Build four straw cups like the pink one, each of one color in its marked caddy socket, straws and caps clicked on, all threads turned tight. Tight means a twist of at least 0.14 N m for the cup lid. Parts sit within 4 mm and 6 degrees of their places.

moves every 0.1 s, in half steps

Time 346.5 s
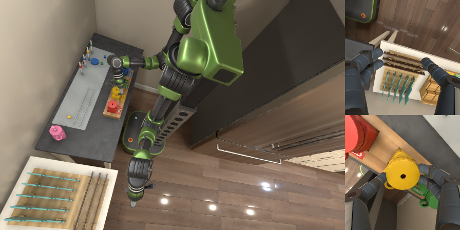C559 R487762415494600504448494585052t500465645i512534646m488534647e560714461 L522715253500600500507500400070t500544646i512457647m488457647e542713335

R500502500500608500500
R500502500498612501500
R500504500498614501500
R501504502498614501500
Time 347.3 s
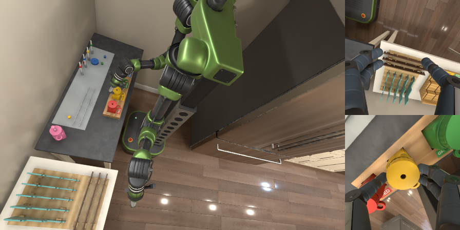C559 R487763415502600507567494574052t500465645i512534646m488534647e572714467 L523715253500600500507500400070t500544646i512457647m488457647e542713335

hold
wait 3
Rt500506499i500494499m500494499
Rt500502500i500498500m500498500
R501502502498498501500t500499500i500501500m500501500
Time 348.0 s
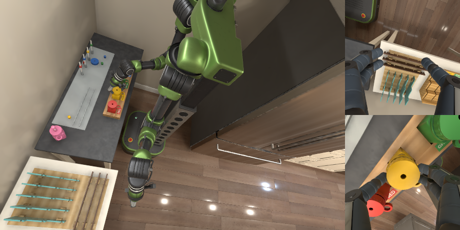C559 R487763415502600506578494562052t500465645i512535646m488535647e572714468 L523715253500600500507500400070t500544646i512457647m488457647e541713335

R501502502498490501500t500498500i500502500m500502500
R503502501500458500500t500497500i500503500m500503500
R503500501501420497500t500497500m500503500
R503498501501388497500i500502500
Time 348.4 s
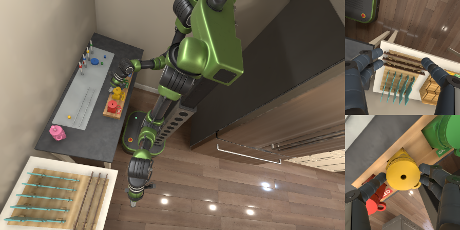C559 R487763415502600506568494573057t500463645i512537646m488537647e572714467 L523715253500600500507500400070t500544646i512457647m488457647e542713335

R501496502499370498500t500498500m500501500
R501496502497362499500
R501496502497360497500
R501496502499362496500
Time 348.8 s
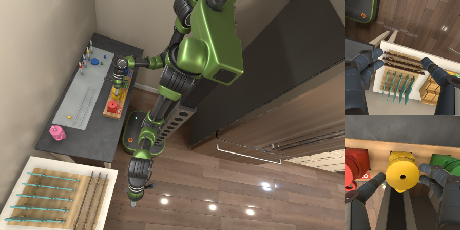C559 R487763415497600507486493599061t500461645i512538646m488539647e565714463 L523715253500600500507500400070t500544646i512457647m488457647e542713335

R501496502499370496500
R501496502499410496500
R503498501499454498500
hold
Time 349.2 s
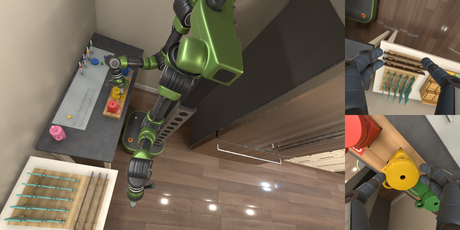C559 R487762415496600504433495574061t500461645i512538646m488539647e557714459 L522715253500600500507500400070t500544646i512457647m488457647e542713335

hold
hold
hold
hold
Rt500505500i500495500m500495500
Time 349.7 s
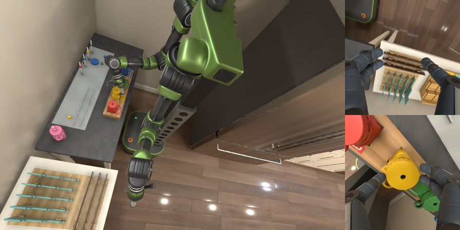C559 R487762415496600504431494572061t500461645i512538646m488539647e556714459 L523715253500600500507500400070t500544646i512457647m488457647e542713335

R501500502500502500500
Ri500495500m500495500
R501498504500502500500t500500501i500495500m500499500
R503498503500502500500t500501500i500499500
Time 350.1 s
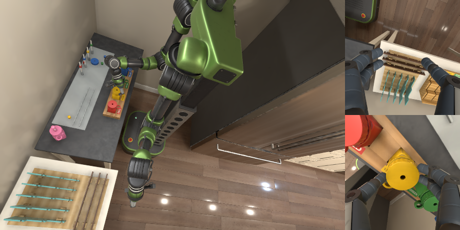C559 R487763415496600504432494573054t500463645i512534646m488535647e556714459 L522715253500600500507500400070t500544646i512457647m488457647e542713335

R503498503500508500500t500505500i500498500m500497500
R503500501500534500500t500509498i500496499m500494499
R501500502500564500500t500510498i500494499m500493499
R501500502500588500500m500493499
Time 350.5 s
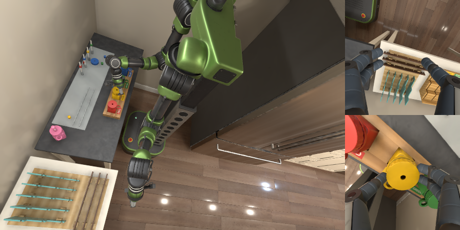C559 R487763415497600505446494584052t500465645i512534646m488535647e558714460 L522715253500600500507500400070t500544646i512457647m488457647e542713335

R503500501498602501500i500493499m500492499
R503500501498608501500
R501500502499610503500
R501500502499610503500
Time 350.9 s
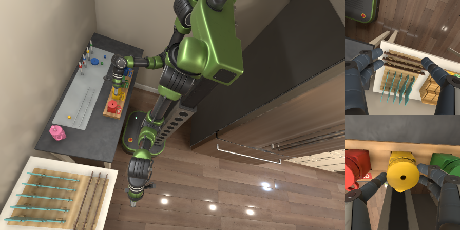C559 R487763415501600506507494600052t500465645i512534646m488535647e567714464 L523715253500600500507500400070t500544646i512457647m488457647e542713335

R503500501498608501500
R503500501498608501500
R501500502498604501500
R500500500499572503500
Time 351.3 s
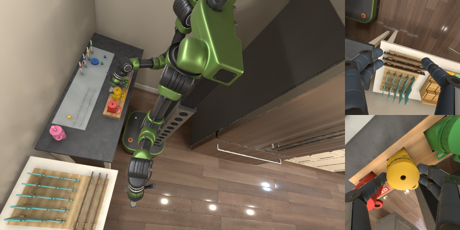C559 R487763415504600504567494574052t500465645i512534646m488535647e572714467 L523715253500600500507500400070t500544646i512457647m488457647e542713335

R500500500499536503500
hold
hold
hold
Rt500506499i500494499m500494499
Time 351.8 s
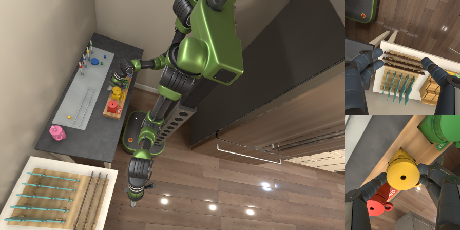C559 R487763415504600503578495562052t500465645i512534646m488535647e573714468 L523715253500600500507500400070t500544646i512457647m488457647e542713335

R503500501t500502500i500498500m500498500
R503500501500498500500t500499500i500501500m500501500
R503500501500490500500t500498500i500502500m500502500
R503500501500458500500t500497500i500503500m500503500
R503500501500420500500t500497500i500503500m500503500
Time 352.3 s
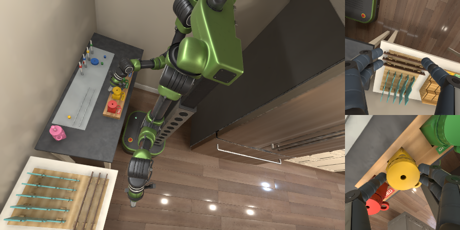C559 R487763415504600504572495569056t500463645i512536646m488537647e572714467 L523715253500600500507500400070t500544646i512457647m488457647e542713335

R503498501500388500500m500502500
R503498501498370501500i500502500
R503498501498364501500
R500498500498362501500
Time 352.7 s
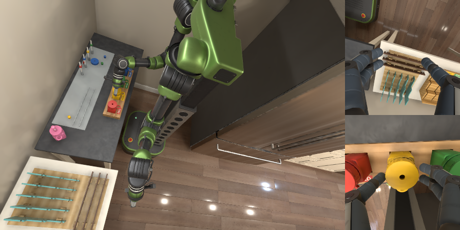C559 R487763415499600506497494600060t500461645i512538646m488538647e567714464 L523715253500600500507500400070t500544646i512457647m488457647e542713335

R500498500500362500500
R501498502499370498500
R503498501499410498500
R503498501499454498500
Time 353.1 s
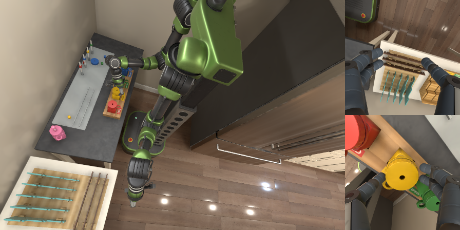C559 R487763415496600504436495577060t500461645i512538646m488538647e557714460 L522715253500600500507500400070t500544646i512457647m488457647e542713335

hold
hold
hold
hold
hold
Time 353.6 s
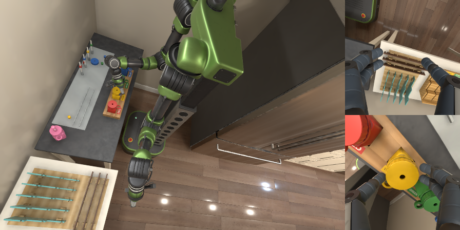C559 R487763415496600503431495573060t500461645i512538646m488538647e556714459 L523715253500600500507500400070t500544646i512457647m488457647e542713335

Rt500505500i500495500m500495500
R503498501500502500500
Ri500495500m500495500
R503500503500504500500t500499500i500495500m500499500
